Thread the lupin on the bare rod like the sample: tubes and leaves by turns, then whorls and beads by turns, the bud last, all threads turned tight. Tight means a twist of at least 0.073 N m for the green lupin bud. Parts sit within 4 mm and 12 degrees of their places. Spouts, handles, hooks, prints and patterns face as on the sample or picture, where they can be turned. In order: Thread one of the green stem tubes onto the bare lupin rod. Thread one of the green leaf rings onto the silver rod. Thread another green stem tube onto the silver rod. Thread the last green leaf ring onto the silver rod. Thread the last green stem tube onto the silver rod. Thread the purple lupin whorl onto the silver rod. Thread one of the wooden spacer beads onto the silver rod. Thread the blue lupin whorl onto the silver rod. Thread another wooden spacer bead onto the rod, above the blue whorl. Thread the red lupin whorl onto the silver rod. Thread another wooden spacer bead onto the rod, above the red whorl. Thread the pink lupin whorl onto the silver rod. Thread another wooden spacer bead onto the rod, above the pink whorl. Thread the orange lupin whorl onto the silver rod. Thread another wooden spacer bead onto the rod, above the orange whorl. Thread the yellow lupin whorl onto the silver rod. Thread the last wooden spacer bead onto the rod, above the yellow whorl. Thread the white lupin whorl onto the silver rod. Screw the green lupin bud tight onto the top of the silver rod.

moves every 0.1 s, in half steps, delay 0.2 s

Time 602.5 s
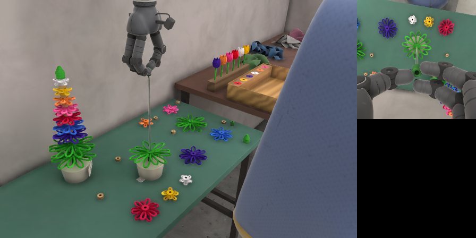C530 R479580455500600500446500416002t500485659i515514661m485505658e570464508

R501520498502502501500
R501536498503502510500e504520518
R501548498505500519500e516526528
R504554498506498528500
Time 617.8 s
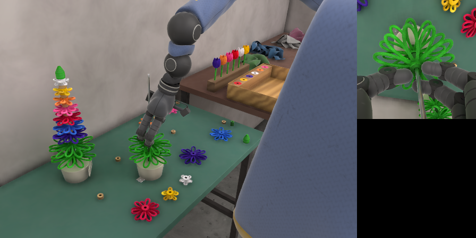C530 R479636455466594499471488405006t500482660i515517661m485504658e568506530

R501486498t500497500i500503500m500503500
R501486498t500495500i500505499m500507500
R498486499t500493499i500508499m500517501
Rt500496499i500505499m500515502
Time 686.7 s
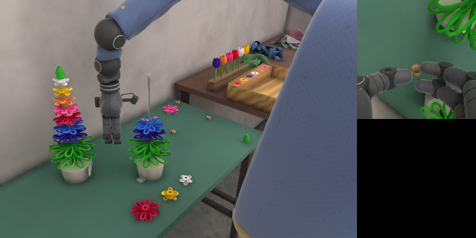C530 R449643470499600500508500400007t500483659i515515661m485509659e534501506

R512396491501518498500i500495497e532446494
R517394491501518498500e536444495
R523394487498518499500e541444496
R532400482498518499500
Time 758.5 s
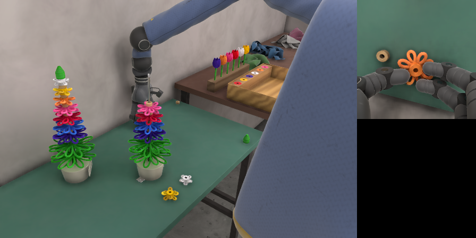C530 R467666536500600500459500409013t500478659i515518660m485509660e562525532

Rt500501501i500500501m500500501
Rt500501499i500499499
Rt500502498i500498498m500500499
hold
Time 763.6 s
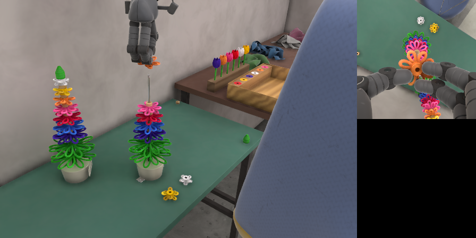C530 R479572454500600500478500402008t500482659i515517661m485508659e572461506

R498520496
R501518496
R501514496
R500512497
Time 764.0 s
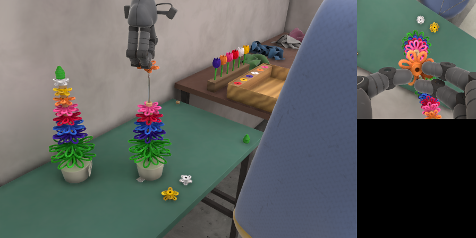C530 R478575454500600500478500402008t500482659i515517660m485508659e570463507

R500510497
R500508497
R500504497
hold
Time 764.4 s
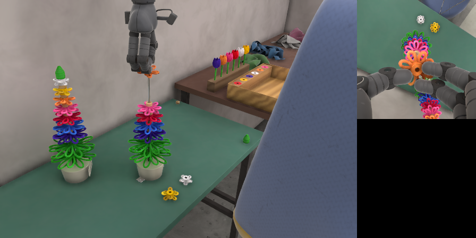C530 R478579454500600500478500402008t500482659i515517660m485508659e569465508

hold
hold
R500508497
R501520498500502500500e494510505
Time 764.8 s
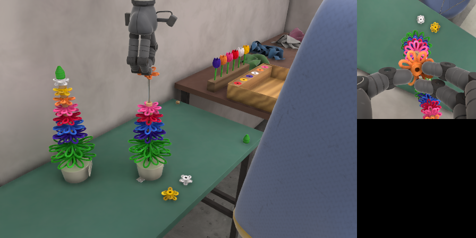C530 R478579454500600500478500402008t500482659i515517660m485508659e569465509

R500540500500504500500e487522510
R498556499500506500500e481536515
R500566497500506500500e475544519
R500564497500506500500e477542517
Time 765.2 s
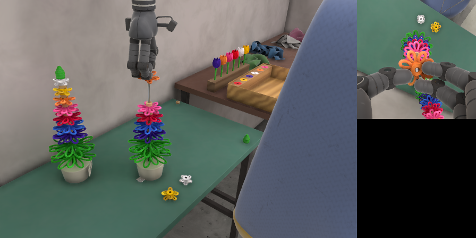C530 R479584455500600500477500403008t500482659i515517660m485508659e568467510

R500548497
R500528497502502501500
R500510497502502501500
hold
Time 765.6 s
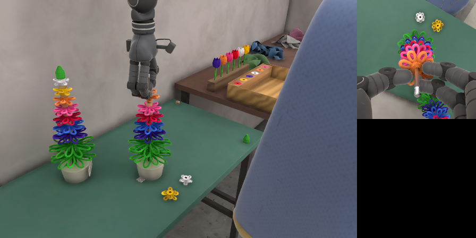C530 R478598455501600500473500404008t500482659i515517660m485508659e563475513

R500498497
hold
Rt500501499m500499500
Ri500499500m500499500
Rt500499500i500501500m500501500
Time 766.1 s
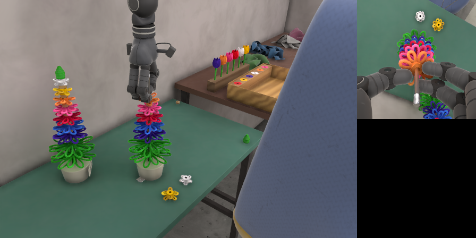C530 R478600455500600500472500404008t500482659i515517660m485508659e562476513

Rt500498500i500502500m500503500
Rt500496500i500504500m500504500
Rt500495500i500505500m500505500
Rt500494500i500506500m500513501
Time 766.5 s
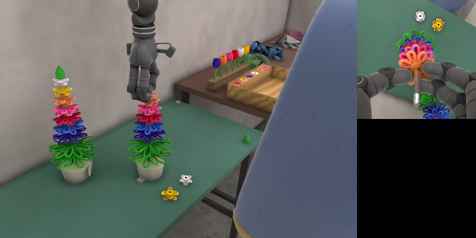C530 R478599455500600500472500404011t500481659i515519660m485509659e562476513

Rt500497500i500503500
hold
Rm500504500
hold
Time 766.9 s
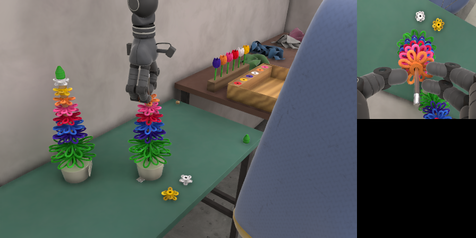C530 R478599455500600500472500404025t500475659i515524661m485521660e562476513

hold
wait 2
R500496497
R500492497
R500490497
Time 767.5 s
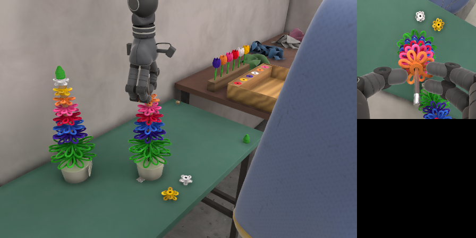C530 R478599455500600500472500404026t500475659i515524661m485523660e562476513

R500486497
R500484497
hold
R500496497
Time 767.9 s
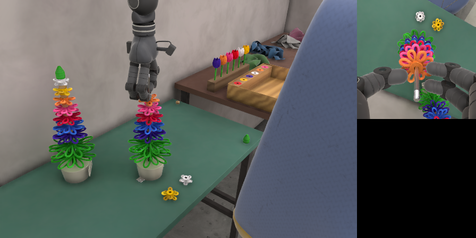C530 R478598455500600500472500404026t500475659i515524661m485523660e563475513

hold
hold
R511494496t500501500i500498500m500499500
R525490491
R545484487t500501500
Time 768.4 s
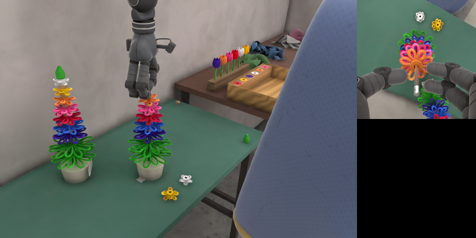C530 R478597455500600500472500404026t500475659i515524661m485523660e563475512

R564480489e551488516
R577486511e570492527
R580496537e583502536
R566510566e584516542
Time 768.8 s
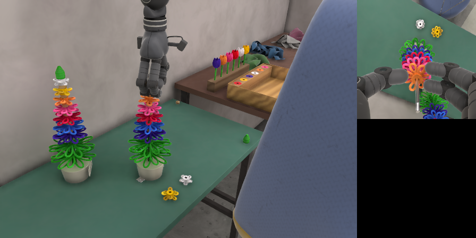C530 R488594453500600500472500404023t500476659i515522660m485522660e570473515

R544520584e574526539
R520530591500502497500e556532536
R506538590501504498500e537536531
R494546586501506498500e521538529
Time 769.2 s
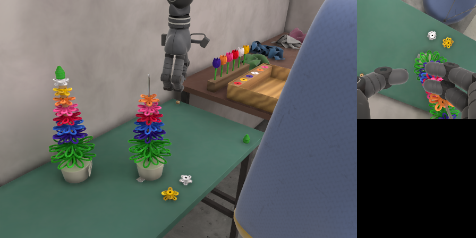C530 R502596467499600500472500404023t500476659i515522660m485522660e588475523

R487550583502506501500e510542526
R481556581502506501500e504544524
R477560579503506500500
R473564575503506500500
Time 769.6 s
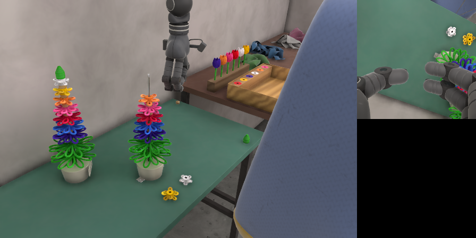C530 R501606487500600499469499405023t500476659i515522660m485522660e594483529

R471564571503506502500
R471566571503506502500e481548515
R469566570502506501500e476546512
R469566570502506501500e473550512
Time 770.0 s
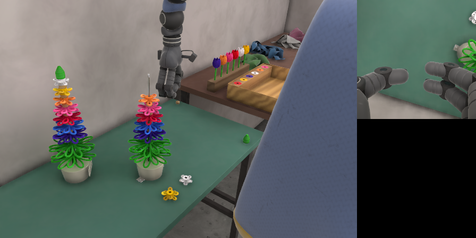C530 R496620504501600499464499407023t500476659i515522660m485522660e591493534

R468564571503506502500e471552511
R466564570503506502500e468552508
R466564570503506502500e465554506
R468564571e462552504
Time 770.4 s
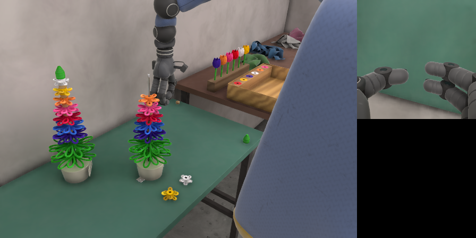C530 R489635521501600499460499408023t500476659i515522660m485522660e586503536

R466562570
R468554564
R473546555
R481530538
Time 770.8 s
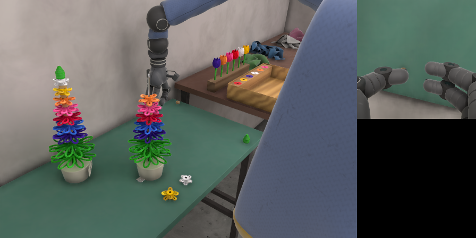C530 R482650537501600499458499409023t500476659i515522660m485522660e579514537

R487516520
R492506507
hold
hold
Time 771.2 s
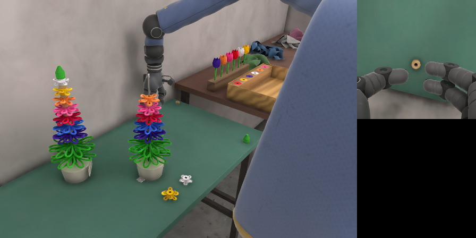C530 R478658546500600499458499409023t500476659i515522660m485522660e574520537

hold
R497510498
R496524499
R497532498
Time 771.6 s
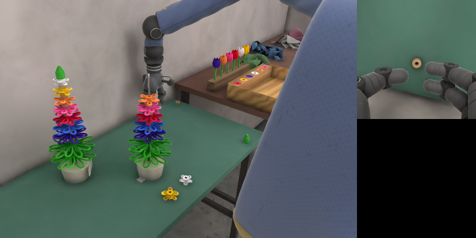C530 R478658547500600500458500409023t500476659i515522660m485522660e574521537

R497532498
R498526499e492542504
R500516497e502540507
R501508496500500500500e498528503
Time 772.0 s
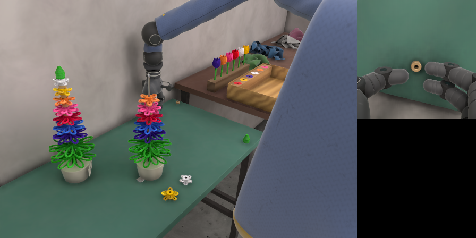C530 R477665547500600500458500409023t500476659i515522660m485522660e572525537

Re497512500
hold
hold
Rt500504500i500495500m500496500
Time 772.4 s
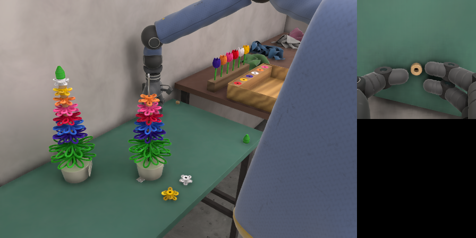C530 R477667547500600500458500409023t500476659i515522660m485522660e573530538

Rt500505500m500495500
Ri500494500m500495500
Rt500504500i500494500m500495500
Rt500503500i500494500m500495500
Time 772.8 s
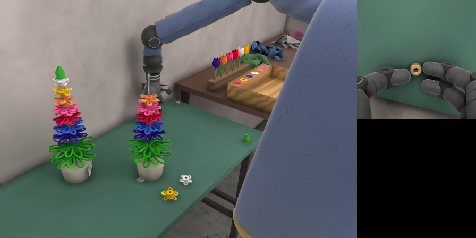C530 R477667547500600500458500409016t500480659i515518660m485519660e573530538

Rt500503500i500494500m500495500
Rt500499499i500500499m500495500
Rm500495500
Rm500495500
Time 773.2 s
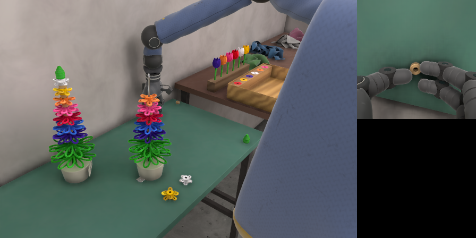C530 R477667547500600500458500409009t500482660i515514662m485513660e573530538

Rt500502499i500497499m500500499
Rt500504499i500496499m500500499
Rt500501500i500500501m500499500
Rt500503499i500499499m500498500
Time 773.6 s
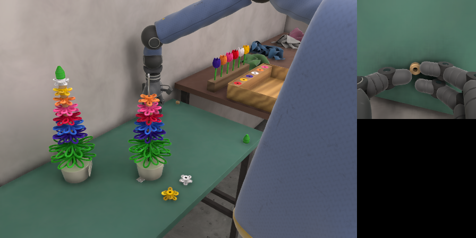C530 R477667547500600500458500409008t500481658i515514660m485509660e573530538

Ri500497498m500497499
Rt500504499m500497499
hold
Ri500496498
hold
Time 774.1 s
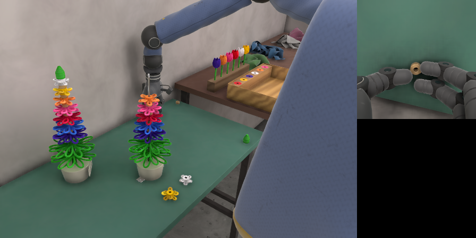C530 R477667547500600500458500409005t500482659i515515661m485506659e573530538

hold
R501486498
R501472496
R501452486
R504434472
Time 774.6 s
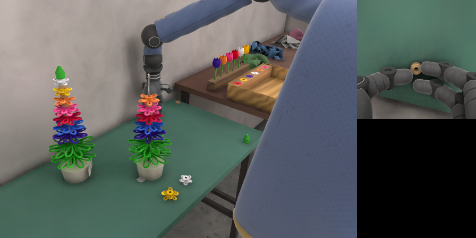C530 R477666547500600500458500409005t500483659i515515661m485506659e573529538

R506418459
R507412448e512448494
R510410442
R508410440
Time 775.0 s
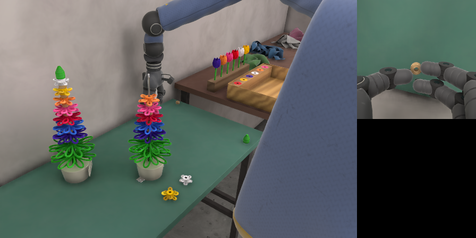C530 R478651540499600500458500409005t500483659i515515661m485506659e577522538

R509412439
R509412436e507450488
R509414436e507448485
R507414435
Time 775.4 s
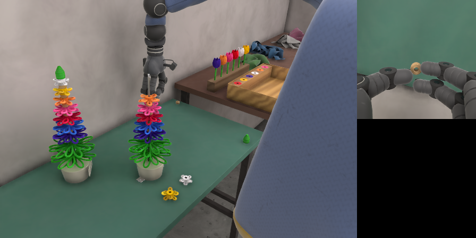C530 R481632527499600501458500409005t500483659i515515661m485506659e582509537

R508414433
R507414432e501436476
R507416432e498416463
R507416429e500428467
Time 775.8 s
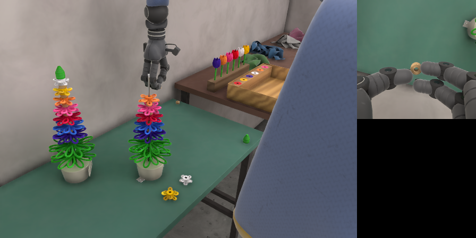C530 R483614513499600501458500409005t500483659i515515661m485506659e585498533

R505418428e502450474
R504420430e501450473
R502422426e496428456
R498424420e494426452
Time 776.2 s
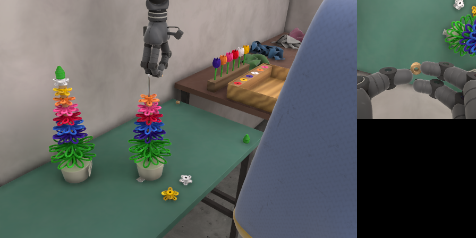C530 R484596498499600501458500409005t500483659i515515661m485506659e585482526

R495430415e488448460
R492438413e483466469
R485450408e470474470
R480464404e460480469
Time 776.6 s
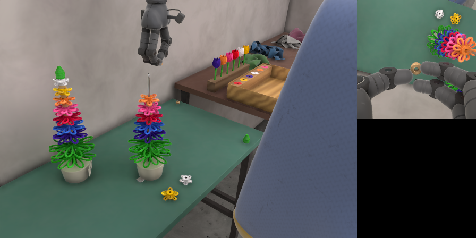C530 R485581481500600501458500409005t500483659i515515661m485505659e584467517

R477476409e456486471
R478484420
R484492442
R491496465
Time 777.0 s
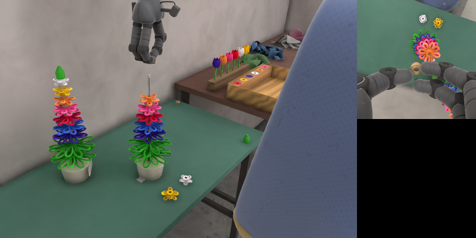C530 R481574461500600501458501409005t500483659i515515661m485505659e577461509

R498498483
hold
hold
hold
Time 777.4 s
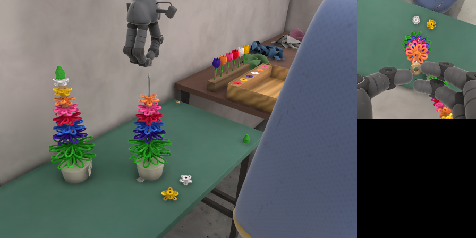C530 R479574455500600500458500409005t500483659i515515661m485505659e572460506

R495508496
R494518498
R494520498
R497518498
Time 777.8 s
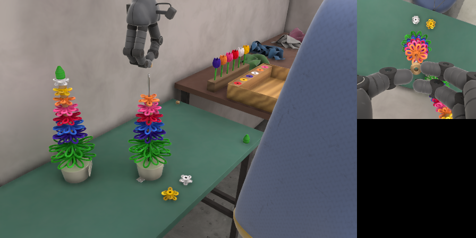C530 R479575455500600500458500409005t500483659i515515661m485505659e571461507

R501516496
R501512496
R500508497
R500508497
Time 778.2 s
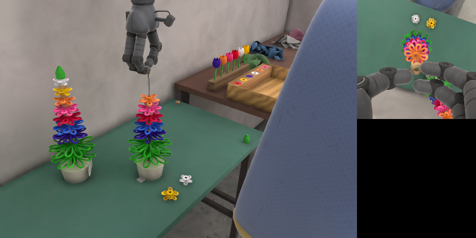C530 R478579455500600500458500409005t500483659i515515661m485505659e569464508

hold
hold
hold
R500506497e498502499
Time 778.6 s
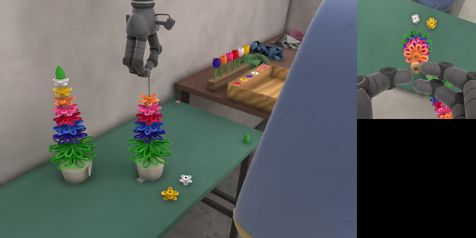C530 R478581455500600500458500409005t500483659i515515661m485505659e569465508

R500518497
R500528497
R500538500
R500548500
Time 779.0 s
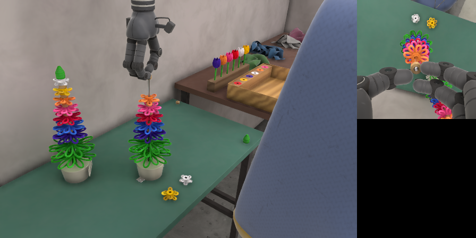C530 R478584455500600500458500409005t500483659i515515661m485505659e568465508

R500552497
R500540497e485522509
R500524497
hold
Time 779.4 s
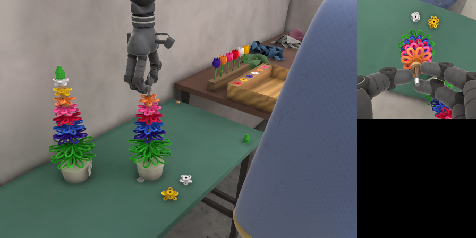C530 R478594455500600500458500409004t500483659i515515661m485505659e565472511

hold
R500498497
hold
R500498497t500502499i500497499
R500496497t500501500i500499500
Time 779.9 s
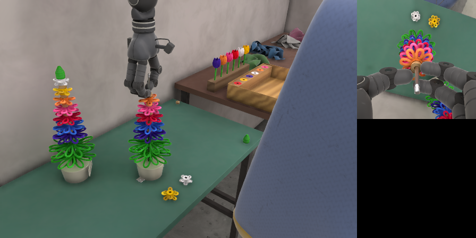C530 R478596455500600500458500409004t500483659i515515661m485505659e564473512

R500494497t500499500i500501500m500501500
R500490497t500497500i500502500m500503500
R500486497t500496500i500504500m500504500
R500484497t500491500i500510500m500516501
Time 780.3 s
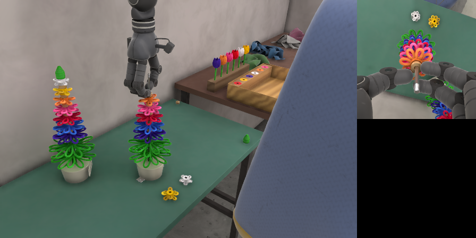C530 R478596455500600500458500409005t500483659i515515661m485506659e564473511

R500486497t500494499i500507499m500515501
Rm500512501
R500496497
hold
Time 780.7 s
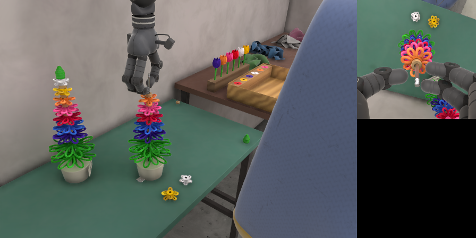C530 R478593455500600500458500409024t500475659i515523660m485520660e565471511

hold
R512494491t500502500
R525490484i500498500m500499500
R545488471
R561494461500502500500e527492508
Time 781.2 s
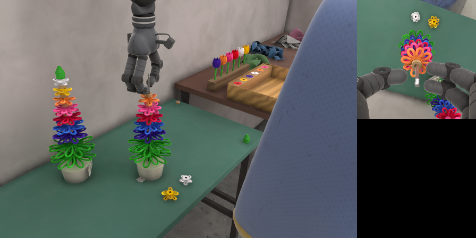C530 R479593455500600500458500409026t500475658i515524660m485523660e565471511

R566522450500506500500e514508511
R561554444500512500500e491530515
R546580447500522503500e468552518
R531592453500530503500e452560516
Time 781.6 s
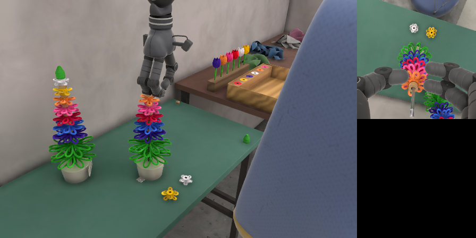C530 R491594447499600500456500410023t500476658i515522660m485522660e570470513

R520600457500532503500e441566510
R512602461502534504500e435572506
R506604466502534507500e433578502
R500604470502532507500e431582498
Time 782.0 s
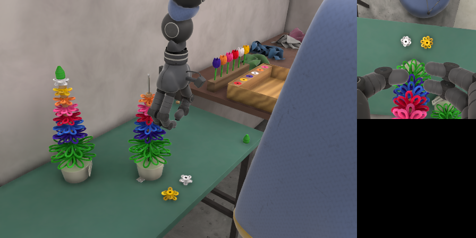C530 R499614438497600501439499421023t500477658i515522660m485522660e559482515

R497604475504532505500e429586493
R493604477504532505500e433588489
R490596480504530505500e441584488
R491584485504526505500e451574488
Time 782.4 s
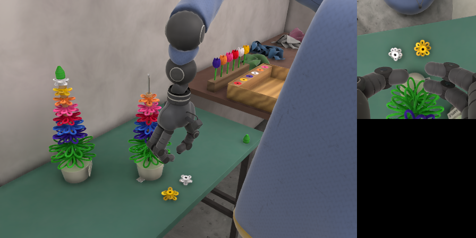C530 R499637432494600504421498439023t500477658i515522660m485522660e543499513

R495558491503518502500
R496534492502508501500
R498514496
R500504497
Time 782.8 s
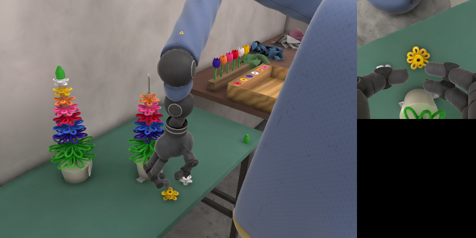C530 R497656429493599507410497456023t500477658i515522660m485522660e531514509

R498498499500500500500
hold
R500500497
R500510497500502500500
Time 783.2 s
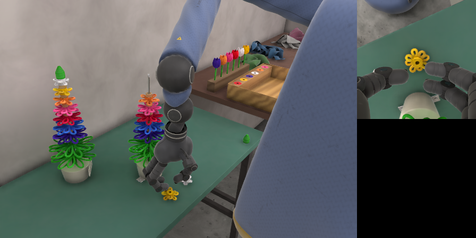C530 R497658429493599507410496457023t500477658i515522660m485522660e530517509

R498520499500504500500
R497526498500504500500
R498528496
R500524497
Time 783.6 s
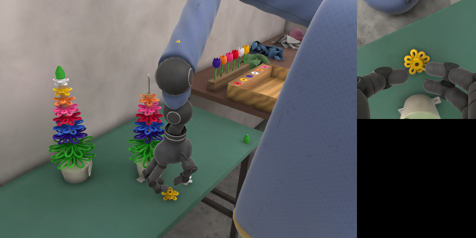C530 R497660429493599507409496458023t500477658i515522660m485522660e530519509

R500514497
R500506497
hold
hold
